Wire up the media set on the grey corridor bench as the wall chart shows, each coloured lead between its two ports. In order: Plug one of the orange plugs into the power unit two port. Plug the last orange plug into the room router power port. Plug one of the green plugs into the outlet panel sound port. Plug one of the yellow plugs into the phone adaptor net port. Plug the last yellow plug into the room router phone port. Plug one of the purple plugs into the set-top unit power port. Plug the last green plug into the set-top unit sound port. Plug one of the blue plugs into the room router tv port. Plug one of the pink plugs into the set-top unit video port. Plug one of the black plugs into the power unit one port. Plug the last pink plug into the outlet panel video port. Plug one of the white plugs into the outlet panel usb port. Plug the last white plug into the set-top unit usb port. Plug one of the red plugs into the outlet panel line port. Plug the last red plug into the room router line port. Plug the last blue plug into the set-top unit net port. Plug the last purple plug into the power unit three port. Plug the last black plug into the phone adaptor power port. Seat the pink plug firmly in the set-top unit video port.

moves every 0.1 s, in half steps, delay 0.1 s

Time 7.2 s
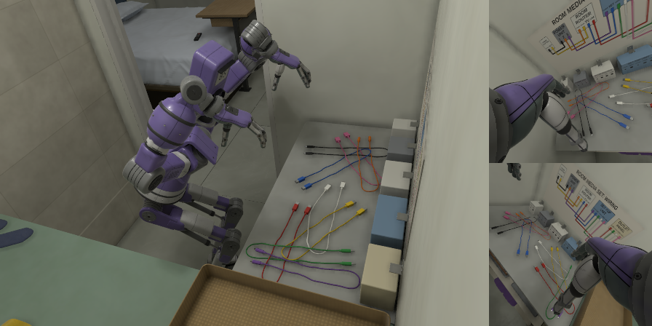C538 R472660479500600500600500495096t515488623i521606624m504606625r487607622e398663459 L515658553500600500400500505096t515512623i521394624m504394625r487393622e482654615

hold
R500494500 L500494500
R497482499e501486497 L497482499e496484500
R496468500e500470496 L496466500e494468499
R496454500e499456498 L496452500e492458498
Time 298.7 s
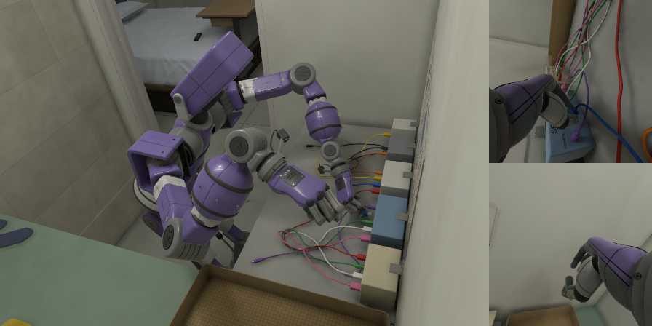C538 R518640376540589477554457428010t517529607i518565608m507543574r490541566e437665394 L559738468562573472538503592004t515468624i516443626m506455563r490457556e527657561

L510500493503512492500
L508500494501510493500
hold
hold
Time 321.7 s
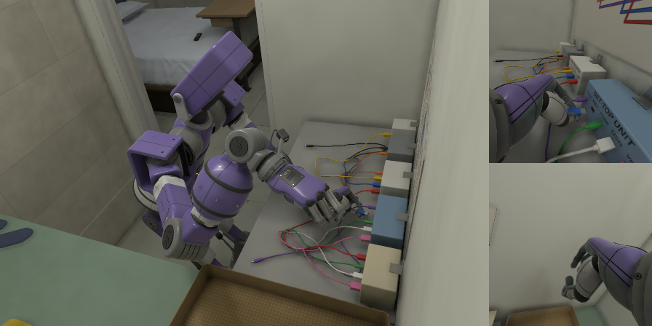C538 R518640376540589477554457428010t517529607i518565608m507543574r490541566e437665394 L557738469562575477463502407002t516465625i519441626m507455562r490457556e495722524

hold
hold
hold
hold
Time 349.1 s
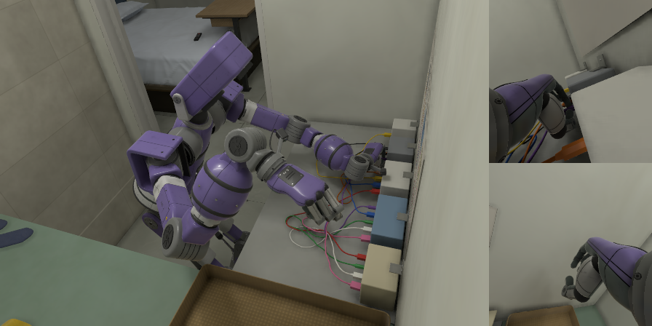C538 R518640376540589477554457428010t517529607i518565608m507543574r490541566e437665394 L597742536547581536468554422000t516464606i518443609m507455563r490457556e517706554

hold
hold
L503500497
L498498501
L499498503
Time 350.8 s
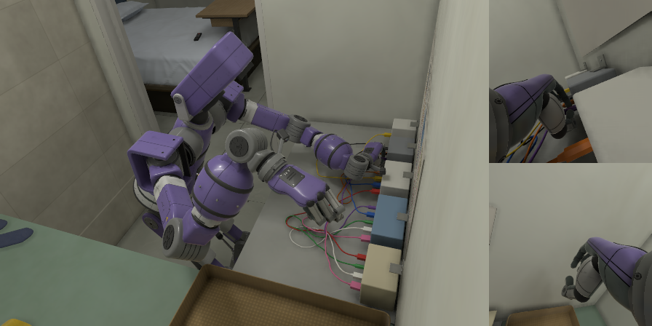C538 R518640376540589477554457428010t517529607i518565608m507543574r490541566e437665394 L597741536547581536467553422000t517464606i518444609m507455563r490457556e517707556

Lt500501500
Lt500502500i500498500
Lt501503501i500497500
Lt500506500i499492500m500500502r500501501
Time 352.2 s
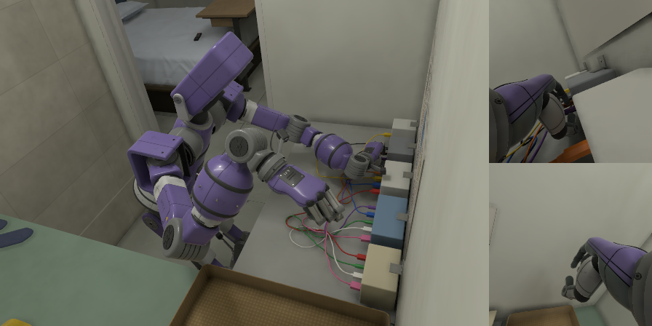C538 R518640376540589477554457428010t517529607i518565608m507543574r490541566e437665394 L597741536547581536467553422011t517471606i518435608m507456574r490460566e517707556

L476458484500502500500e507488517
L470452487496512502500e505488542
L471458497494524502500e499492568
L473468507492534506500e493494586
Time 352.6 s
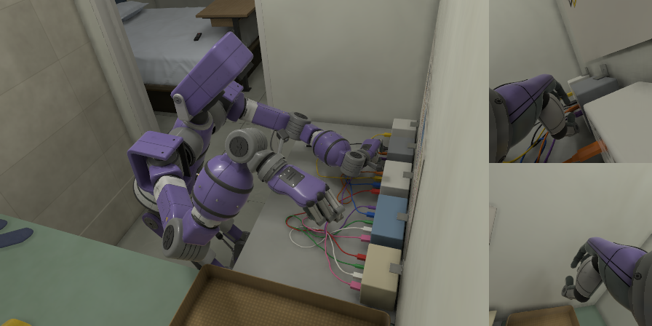C538 R518640376540589477554457428010t517529607i518565608m507543574r490541566e437665394 L592733533549582532463552423011t517471606i518435608m507456574r490460566e517705563

L474474511492538508500e488490590
L475480517491538510500t500497499i500503499m500500499r500500499
L474484522491536510500t500499500i500501500m500500501r499500500
L473488524492536512500t500497499i500503499m500500499r500500499
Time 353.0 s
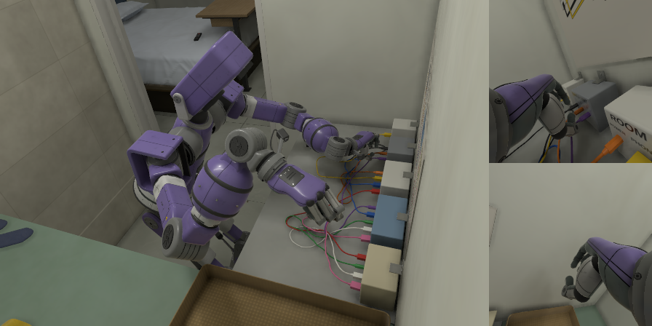C538 R518640376540589477554457428010t517529607i518565608m507543574r490541566e437665394 L587728535550586513441545433009t517470606i518436607m507456574r490460566e514702582

L476490525492536512500t500500501i500500501m500500501r500500501
L479494526493534514500
L477496527494536516500t500501501
L477494527496536515500i500499500
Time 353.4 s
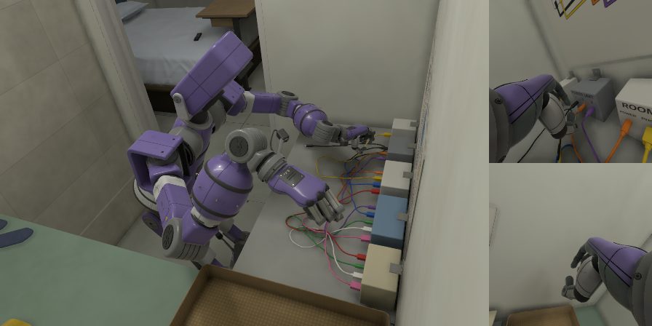C538 R518640376540589477554457428010t517529607i518565608m507543574r490541566e437665394 L581727540543590497422536449008t517469607i518436608m507456574r490460566e508697599

L479494526496536517500
L479498526496534517500
L479496528496534517500
L481498528499536518500
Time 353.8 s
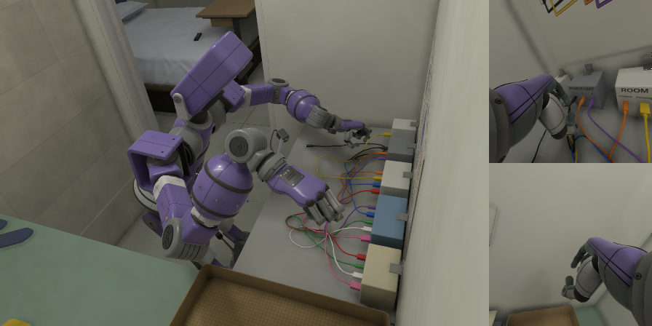C538 R518640376540589477554457428010t517529607i518565608m507543574r490541566e437665394 L577726544532594486409526467009t517470607i518436608m507456574r490460566e502690609

L481498528501536517500
L481498526501536517500
L481498526503536518500
L482498525503534518500
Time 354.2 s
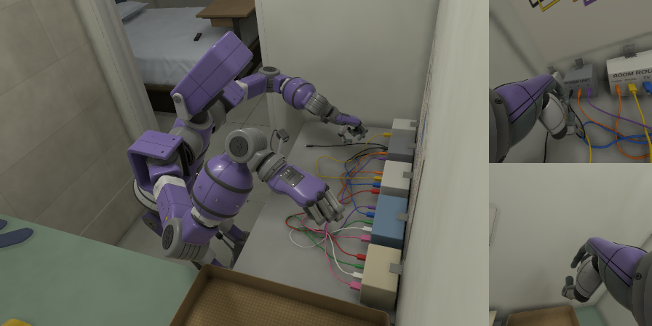C538 R518640376540589477554457428010t517529607i518565608m507543574r490541566e437665394 L571726550514597480401513495009t517470607i518435608m507456574r490460566e494678620

L482498525504534516500
L480498524504536516500
L480500524506536515500
L480502524506536515500
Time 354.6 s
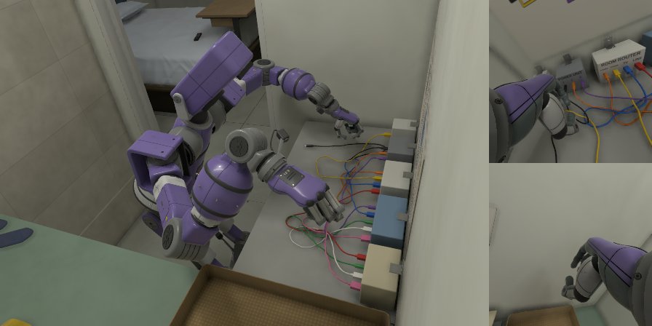C538 R518640376540589477554457428010t517529607i518565608m507543574r490541566e437665394 L567726555498598482402502520009t517470607i518435608m507456574r490460566e491673623

L481502521507534510500
L488500514503522507500
L496500506502510504500
hold
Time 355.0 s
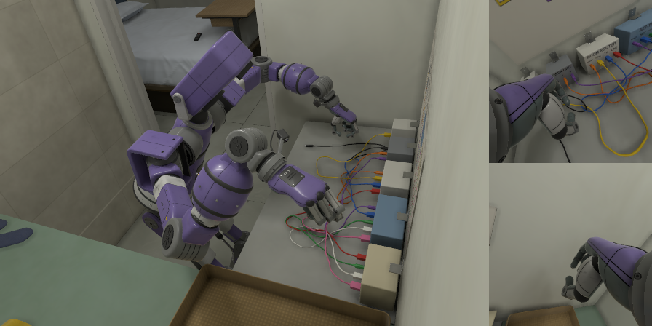C538 R518640376540589477554457428010t517529607i518565608m507543574r490541566e437665394 L563726559489598487408495538009t517470607i518435608m507456574r490460566e490672623

hold
L491502508504514505500
L482502519506528508500
L478502525506536508500
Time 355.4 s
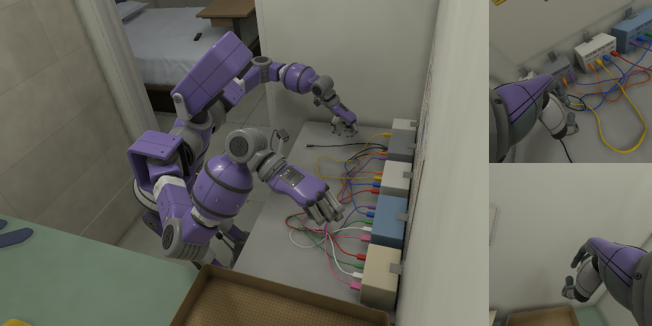C538 R518640376540589477554457428010t517529607i518565608m507543574r490541566e437665394 L562726560486598489411492545009t517470607i518435608m507456574r490460566e489672624

L478502525506538508500
L476502525506540508500
L476502525505540507500
L476504525504538505500
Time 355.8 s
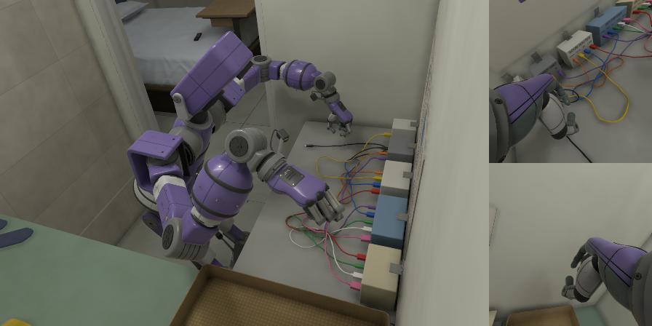C538 R518640376540589477554457428010t517529607i518565608m507543574r490541566e437665394 L558726565479598497424486564009t517470607i518435608m507456574r490460566e489671624

L476506525502538504500
L476506525500540504500
L476506525498540505500
L476508525495538504500
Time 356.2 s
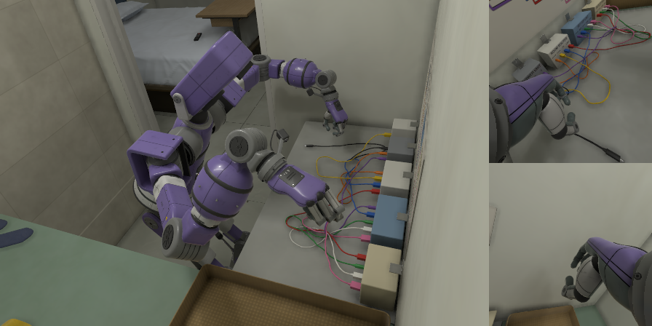C538 R518640376540589477554457428010t517529607i518565608m507543574r490541566e437665394 L552727571476597505449483584009t517470607i518435608m507456574r490460566e488671624

L476510525493538505500
L476510525493538505500
L478512525492538506500
L478514525490536507500
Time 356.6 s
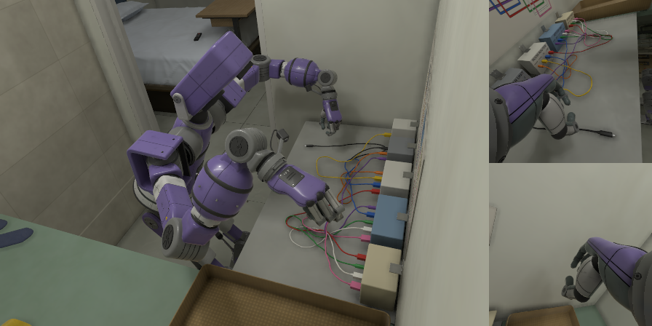C538 R518640376540589477554457428010t517529607i518565608m507543574r490541566e437665394 L547729576475597507474486595009t517470607i518435608m507456574r490460566e488671624

L480518524489536509500
L483520520489536509500
L484524520488536512500e519524483
L483532520488532512500
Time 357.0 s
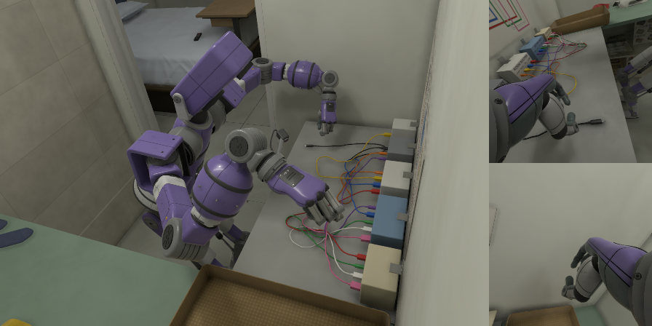C538 R518640376540589477554457428010t517529607i518565608m507543574r490541566e437665394 L543733581472596506500494600009t517470607i518435608m507456574r490460566e491676622

L483540520489528511500
L482552519494518507500
L482556519499508503500
L488538514
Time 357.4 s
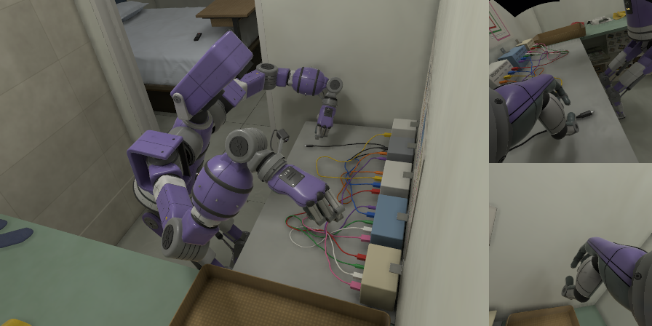C538 R518640376540589477554457428010t517529607i518565608m507543574r490541566e437665394 L539742585466594505517501599009t517470607i518435608m507456574r490460566e494680620

hold
hold
hold
L488512492500502500500
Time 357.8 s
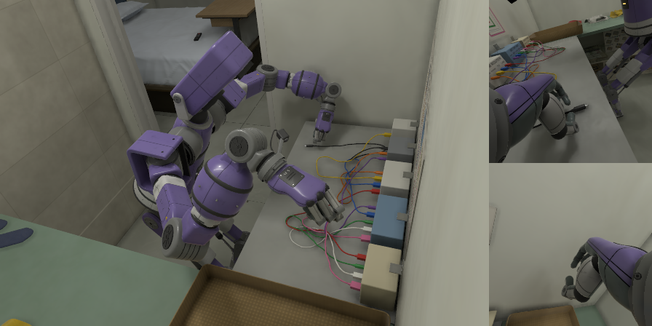C538 R518640376540589477554457428010t517529607i518565608m507543574r490541566e437665394 L538745586466594505517501599009t517470607i518435608m507456574r490460566e493680620

L475524487500504500500
L473532488500506500500
L481532491
L489528494500502500500
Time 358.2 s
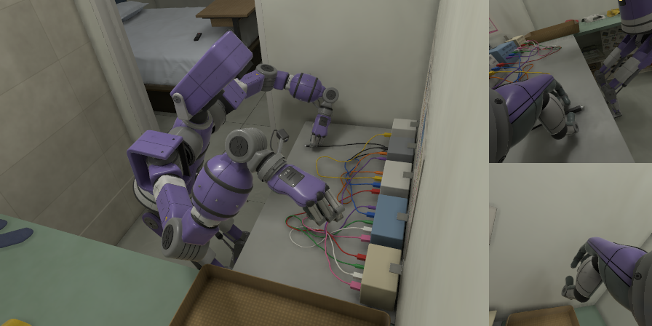C538 R518640376540589477554457428010t517529607i518565608m507543574r490541566e437665394 L533751584467594506520501598009t517470607i518435608m507456574r490460566e492681621

L497520497
L500512500
hold
hold
Lt500497500i500503500
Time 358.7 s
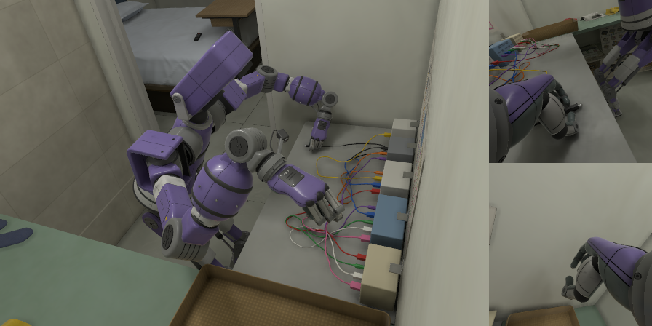C538 R518640376540589477554457428010t517529607i518565608m507543574r490541566e437665394 L533753584467594506520500598009t518470606i518436608m507456574r490460566e492682620

Lt500495500i501505500
hold
Li500505500
Li500505500
Lt499501500i499500500
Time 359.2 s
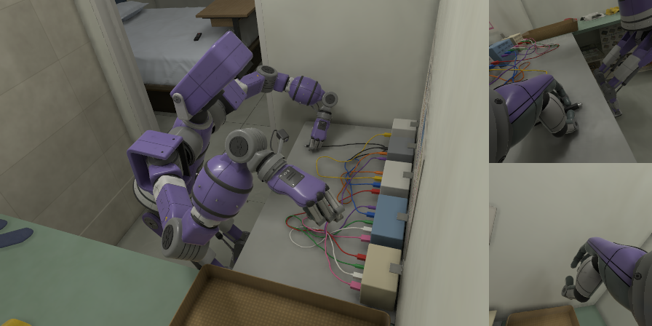C538 R518640376540589477554457428010t517529607i518565608m507543574r490541566e437665394 L533753583467594506520501598002t518465606i518441608m507456574r490460566e492682620

Li500502499m500500499r500500499
Lt500497498i501504498m500500497r500500497
L500502500t500495497i501506497
L501494502m500500497r500500497
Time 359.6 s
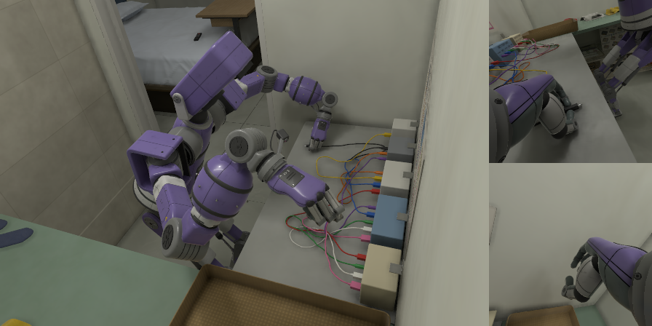C538 R518640376540589477554457428010t517529607i518565608m507543574r490541566e437665394 L533754583467594506520501598001t518466605i519443607m507456573r490460565e492682620

L501482502t500493498i501506498m500500497r500500497
L500466500t500496499i500504499m500500497
L499454498t500498500i500502500m500500497r500500497
L500448500m500500497r500500497
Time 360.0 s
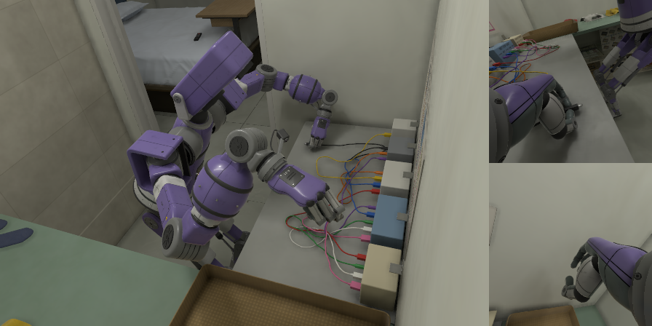C538 R518640376540589477554457428010t517529607i518565608m507543574r490541566e437665394 L533749583467594506520501598000t518465605i518443608m507456569r490460561e491679622

L501450502m500500497
L500468500m500500497r500499498
Lt501496499i501504499
hold
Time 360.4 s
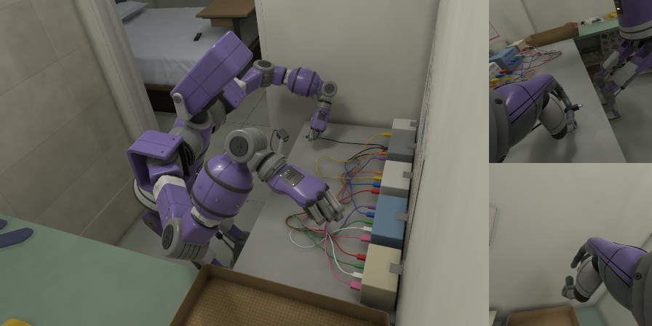C538 R518640376540589477554457428010t517529607i518565608m507543574r490541566e437665394 L532741584467594506520500598001t517465606i518443608m507456565r490459558e490676623

hold
L511492500503484501500
L520486500506468499500
L524482501508460499500
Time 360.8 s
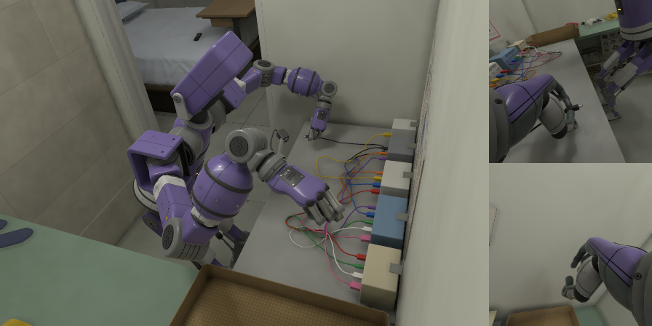C538 R518640376540589477554457428010t517529607i518565608m507543574r490541566e437665394 L533740583466594506517500599001t518465606i519443609m507456565r490459558e490676623

L522482501508462499500
L524482501506462499500
L524482501507460501500
L524484501507462501500
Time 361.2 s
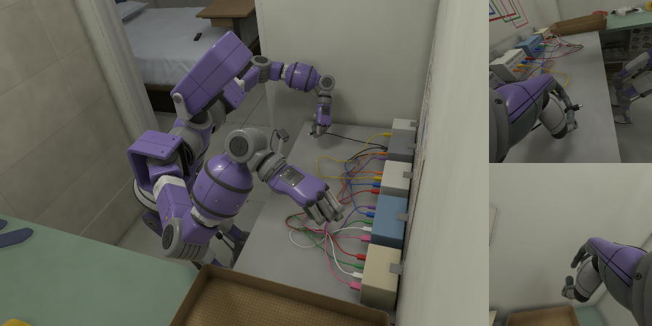C538 R518640376540589477554457428010t517529607i518565608m507543574r490541566e437665394 L539736583465594501485494599001t518465606i519443609m507456565r490459558e487671625

L524484501507462501500
L525486498507460501500
L525486498507460501500
L527488497506462504500
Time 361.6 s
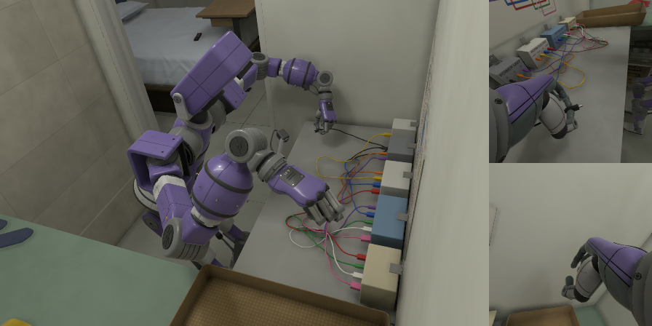C538 R518640376540589477554457428010t517529607i518565608m507543574r490541566e437665394 L544733583464593496458488590001t518465606i519443609m507456565r490459558e485668626

L527488497506462504500
L527490497506462504500
L527492497506462504500
L526494495506462504500
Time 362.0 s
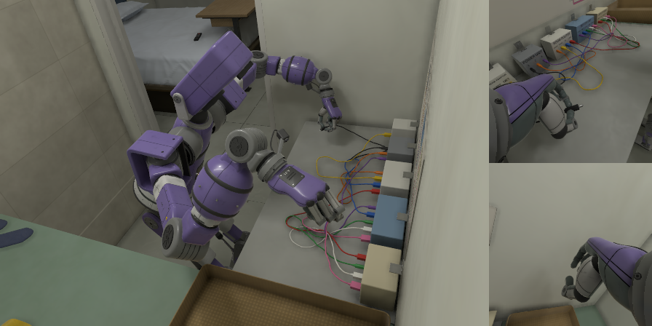C538 R518640376540589477554457428010t517529607i518565608m507543574r490541566e437665394 L549731582463592490436482575001t518465606i519443609m507456565r490459558e485667626

L527494493506460504500
L527494493504460505500
L527496493504460505500
L527498493505462507500
